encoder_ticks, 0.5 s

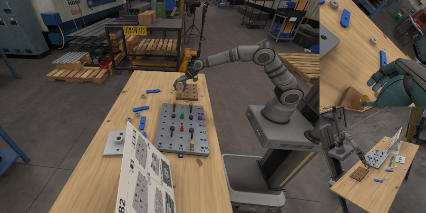R joints 9 37 -11 80 21 28 -20, 619 -150 72, 0 0 -100, 98 -20 0, 30, tips 13 18 104, 17 61 105, 3 61 105. Torso joints 505. Base. Camera 656 762 633, 9 -79 -61, -99 -10 -1
2155,2465,1920,2958,2283,2370,1821,30,13,18,104,17,61,105,3,61,105,505,0,0,2048

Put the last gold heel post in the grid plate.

2184,2494,1946,2974,2301,2326,1786,30,13,18,104,17,61,105,3,61,105,505,0,0,2048
